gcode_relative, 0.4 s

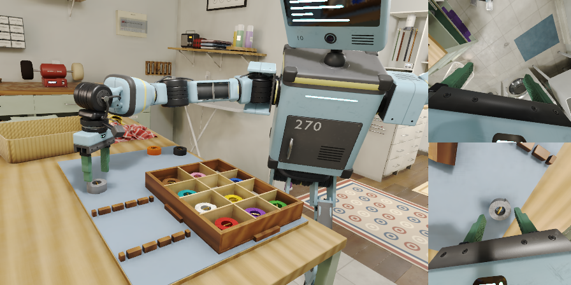R 523 -654 945, 0 0 -100, 100 -9 0, 62. L 418 345 1223, 0 0 -100, 0 100 0, 110. Base. Camera 1200 -236 1278, -95 -14 -29, -17 98 8

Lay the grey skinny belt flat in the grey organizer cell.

T1 G91 G1 X0.1 Y-0.5 Z-4.4
